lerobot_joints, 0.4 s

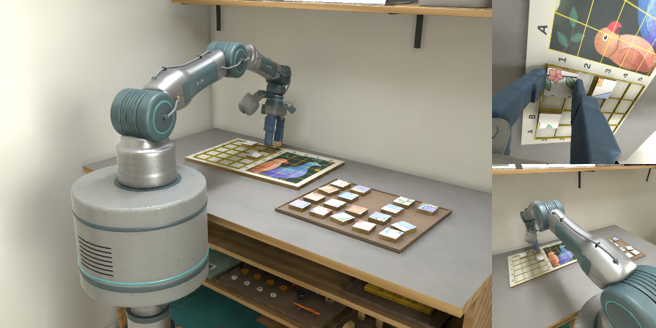R joints -5 72 39 2 81 -81, 739 69 57, -22 1 -98, -97 7 22, 46. Torso joints 211. Base. Camera -933 -969 652, 78 53 -33, 56 -83 0
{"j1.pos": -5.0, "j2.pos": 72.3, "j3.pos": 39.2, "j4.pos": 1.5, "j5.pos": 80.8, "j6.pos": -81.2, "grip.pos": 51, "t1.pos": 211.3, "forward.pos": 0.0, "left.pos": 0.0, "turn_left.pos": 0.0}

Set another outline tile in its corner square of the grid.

{"j1.pos": -5.4, "j2.pos": 73.4, "j3.pos": 36.9, "j4.pos": 1.5, "j5.pos": 81.7, "j6.pos": -81.1, "grip.pos": 44, "t1.pos": 211.3, "forward.pos": 0.2, "left.pos": 0.1, "turn_left.pos": 0.0}
